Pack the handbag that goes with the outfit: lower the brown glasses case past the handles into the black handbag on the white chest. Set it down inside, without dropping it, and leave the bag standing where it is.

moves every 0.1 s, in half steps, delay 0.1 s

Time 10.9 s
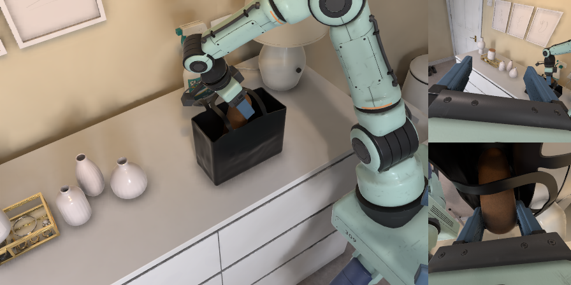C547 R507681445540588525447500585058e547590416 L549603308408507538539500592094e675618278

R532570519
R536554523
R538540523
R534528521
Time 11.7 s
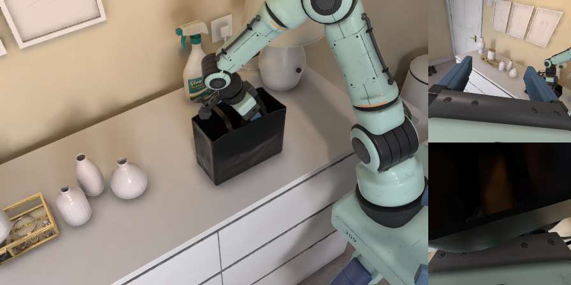C547 R516695451540589524447500585058e546592422 L549603308408507538538500592094e675618278

R502500502
hold
hold
hold
R500500500502500500500
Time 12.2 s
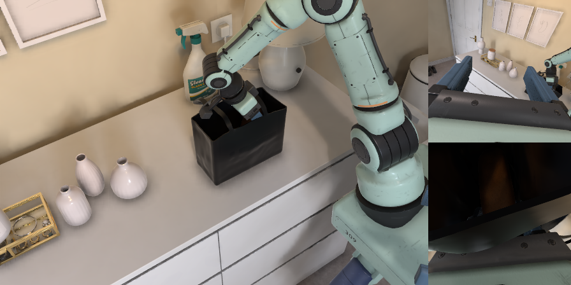C547 R516695451540588524447500585058e546592422 L549603308408507538538500592094e675618278

hold
R500502500502500500510
R500502500500500500509
R498498498
R489484493
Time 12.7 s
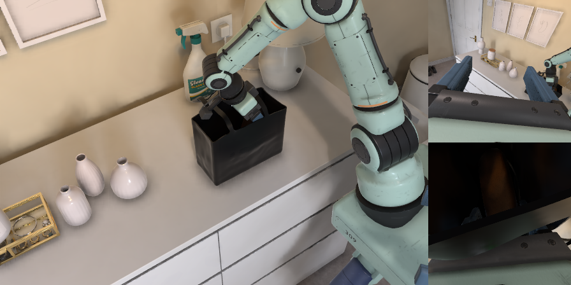C547 R516695451540588525447500585067e546592422 L549603308408507538538500592094e675618278

R479468488
R466444479
R457426472
R453406468
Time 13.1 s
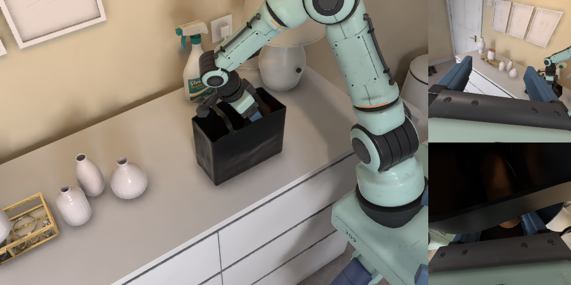C547 R514691449540588525447500585067e546591420 L549603308408507538538500592094e675618278

R453392468500500500504
R459382470
R465376471500500500514e513484451
R477376472e515484444
